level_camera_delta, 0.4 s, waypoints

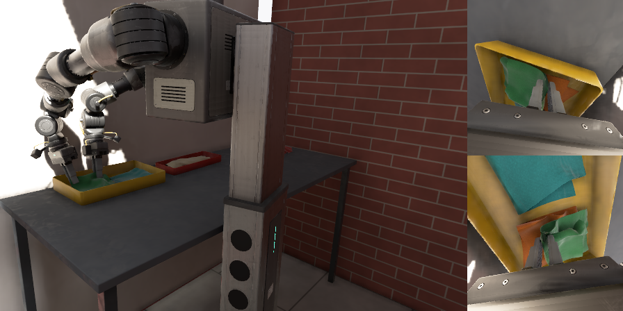R -499 401 1182, 13 96 -24, 74 -26 -62, 13. L -558 401 1111, 32 95 0, -74 25 63, 12. Base. Camera 448, 1 25 97, 100 -4 0

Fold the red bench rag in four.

R480469518516500519506 L478470517516500519507 B500500500
